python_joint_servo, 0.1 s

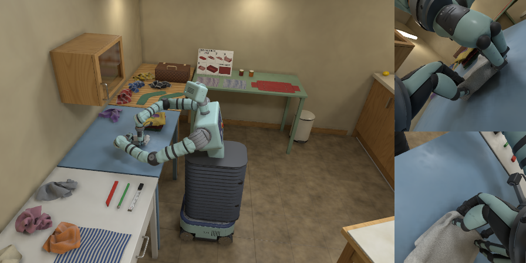R joints 95 29 -70 78 117 -98 9, 531 4 32, -1 -47 -88, 1 88 -47, 4, tips 13 31 103, 19 47 105, 4 49 106. L joints 70 26 -32 57 133 -82 -49, 616 -1 33, -2 -50 -86, 4 86 -50, 3, tips 13 -27 104, 18 -44 106, 3 -42 106. Torso joints 150. Base. Camera 13 1661 1227, 6 -84 -54, -99 -10 5
right.servo_j([1.664, 0.502, -1.225, 1.367, 2.045, -1.719, 0.160])
right.gripper.move(0.004)
right.move_thumb(0.013, 0.031, 0.103)
right.move_index(0.019, 0.047, 0.105)
right.move_middle(0.004, 0.049, 0.106)
left.servo_j([1.227, 0.448, -0.552, 0.989, 2.314, -1.435, -0.853])
left.gripper.move(0.003)
left.move_thumb(0.013, -0.027, 0.104)
left.move_index(0.018, -0.044, 0.106)
left.move_middle(0.003, -0.042, 0.106)
torso.move(0.150)
base.move(0.000, 0.000, 0.000)

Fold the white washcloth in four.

right.servo_j([1.665, 0.496, -1.226, 1.361, 2.044, -1.719, 0.161])
right.gripper.move(0.000)
right.move_thumb(0.018, 0.065, 0.084)
right.move_index(0.016, 0.024, 0.092)
right.move_middle(0.004, 0.034, 0.098)
left.servo_j([1.225, 0.451, -0.549, 0.990, 2.317, -1.438, -0.854])
left.gripper.move(0.000)
left.move_thumb(0.018, -0.066, 0.083)
left.move_index(0.014, -0.015, 0.089)
left.move_middle(0.005, -0.026, 0.097)
